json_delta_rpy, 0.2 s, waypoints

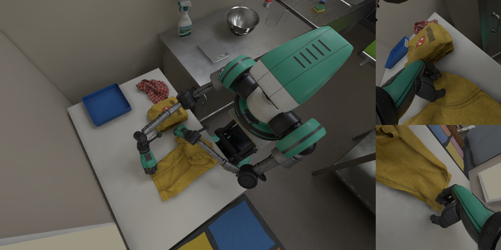R 609 -135 836, 16 2 -99, 5 100 3, 39, tips 15 20 124, 21 74 126, 4 74 125, -12 74 122, -27 77 110. L 346 -199 836, 1 -1 -100, -3 100 -1, 33, tips 15 -22 124, 21 -70 125, 4 -71 125, -13 -71 122, -27 -74 109. Base. Camera 613 160 1916, -28 -34 -90, -83 55 5

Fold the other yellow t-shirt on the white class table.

{"right": {"position": {"x": 1.0, "y": -0.8, "z": -3.3}, "rotation": {"roll": 0.0, "pitch": 0.1, "yaw": 0.0}, "thumb": {"thumb_x": -0.6, "thumb_y": 0.0, "thumb_z": 1.0}, "index": {"index_x": 1.0, "index_y": 0.0, "index_z": 0.0}, "middle": {"middle_x": 0.0, "middle_y": 0.1, "middle_z": 0.0}, "ring": {"ring_x": 0.0, "ring_y": 0.1, "ring_z": 0.0}, "little": {"little_x": 0.0, "little_y": 0.2, "little_z": 0.0}}, "left": {"position": {"x": 0.2, "y": -0.1, "z": -2.3}, "rotation": {"roll": 0.0, "pitch": 0.1, "yaw": 0.0}, "thumb": {"thumb_x": 0.3, "thumb_y": -0.6, "thumb_z": 0.0}, "index": {"index_x": -1.0, "index_y": -1.0, "index_z": 1.0}, "middle": {"middle_x": 0.0, "middle_y": -0.3, "middle_z": 0.1}, "ring": {"ring_x": 0.0, "ring_y": -0.1, "ring_z": 0.0}, "little": {"little_x": 0.1, "little_y": -0.4, "little_z": 0.0}}, "base": {"forward": 0.1, "left": 0.0, "turn_left": 0.0}}
